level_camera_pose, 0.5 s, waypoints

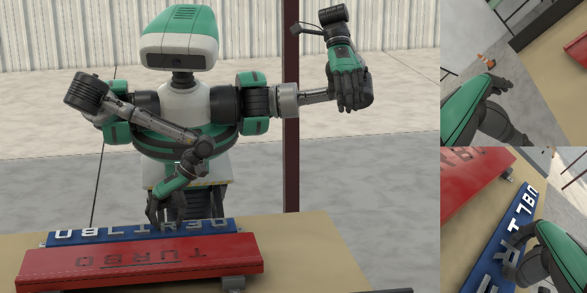R -161 777 1671, 0 100 -1, -99 0 -11, 35, tips 15 23 124, 23 73 125, 6 73 125, -10 40 62, -21 40 56. L 273 479 1710, 0 100 0, -11 0 99, 96, tips 15 12 123, 21 -106 124, 4 -106 125, -13 -107 122, -28 -104 102. Base. Camera 811, -1 32 95, 100 4 0
R460694668500600499401500489035t500500500i500500500m500500500r500500500l500500500 L568620677500600500489500599096t500500500i500500500m500500500r500500500l500500500 B500500500

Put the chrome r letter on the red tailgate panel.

R460690668500600500401500486020t502520495i499486497m500488497r500500496l500501496
